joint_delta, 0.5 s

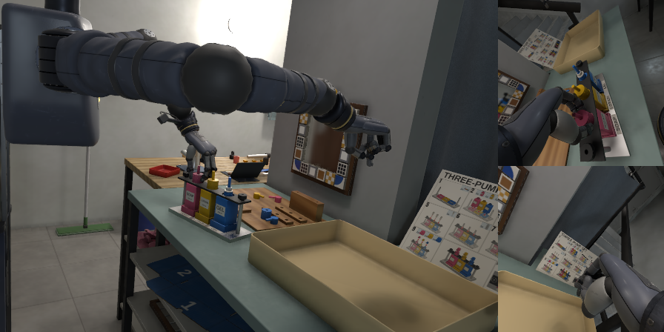R joints 92 62 -95 96 41 -41 60, 686 -330 298, 43 1 -90, 90 0 43, 0, tips 21 44 80, 18 47 124, 6 44 75, -10 40 66, -22 39 60. L joints 112 45 -140 125 45 -24 56, 437 126 131, 0 1 -100, -63 77 0, 23, tips 22 -27 124, 23 -67 125, 5 -64 123, -10 -43 56, -22 -42 51. Torso joints 788. Base. Camera 57 -1026 456, 42 88 -22, 91 -40 12

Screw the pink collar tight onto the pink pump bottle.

R501499499496503502497500t500500500i500501501m500500500r500500500l500499500 L512478464479523567440484t499479493i500511497m501507498r500500500l500500500 B500500500
